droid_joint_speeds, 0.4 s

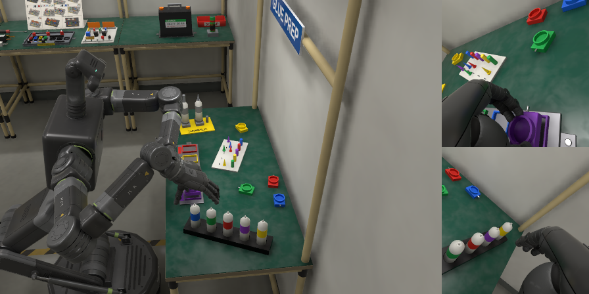R joints 129 81 -88 115 89 -84 30, 450 -369 1022, 0 0 -100, 100 9 0, 96, tips 15 -12 123, 21 106 124, 4 106 125, -13 107 122, -28 104 102. L joints 102 -5 -99 95 65 -106 134, 450 -77 812, 0 0 -100, -81 -58 0, 34, tips 15 -21 124, 23 -70 125, 6 -70 125, -10 -43 56, -22 -42 51. Torso joints 177. Base. Camera 423 -1284 1898, 9 80 -60, 99 -11 0

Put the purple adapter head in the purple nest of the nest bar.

[0.00, 0.00, 0.00, 0.00, 0.00, 0.00, 0.00, 0.00, 0.000, 0.000, 0.000, 0.000, 0.000, 0.000, 0.000, 0.000, 0.000, 0.000, 0.000, 0.000, 0.000, 0.000, 0.000, -0.12, 0.01, 0.00, -0.01, -0.12, -0.04, -0.01, 0.79, 0.000, 0.000, 0.000, 0.000, 0.000, 0.000, 0.000, 0.000, 0.000, 0.000, 0.000, 0.000, 0.000, 0.000, 0.000, 0.001, 0.000, 0.000, 0.000]
